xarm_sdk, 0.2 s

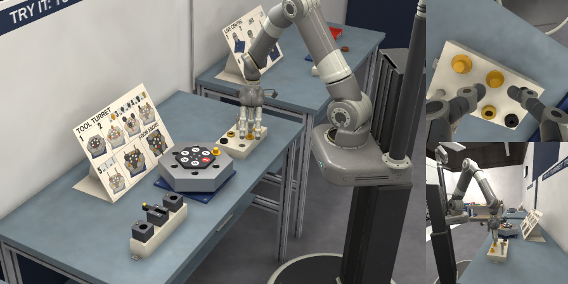R 326 -379 897, 1 7 -100, 18 98 7, 32, tips 0 -29 176, 30 124 157, 0 26 178, -30 124 157. Base. Camera 699 1713 2133, -9 -84 -53, -99 10 1
arm.set_servo_cartesian([325.9, -378.7, 897.3, 176.2, -0.2, 169.5])
arm.set_gripper_position(179)
arm.move_thumb(0.0, -29.1, 175.5)
arm.move_index(30.3, 124.5, 156.8)
arm.move_middle(0.0, 26.2, 177.9)
arm.move_ring(-30.3, 124.5, 156.9)
base.move(0.0, 0.0, 0.0)

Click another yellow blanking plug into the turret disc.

arm.set_servo_cartesian([327.0, -378.9, 880.2, 176.2, -0.1, 169.5])
arm.set_gripper_position(182)
arm.move_thumb(0.0, -29.0, 175.4)
arm.move_index(30.3, 124.3, 157.1)
arm.move_middle(0.0, 26.3, 177.8)
arm.move_ring(-30.3, 124.3, 157.1)
base.move(0.3, 0.0, 0.0)
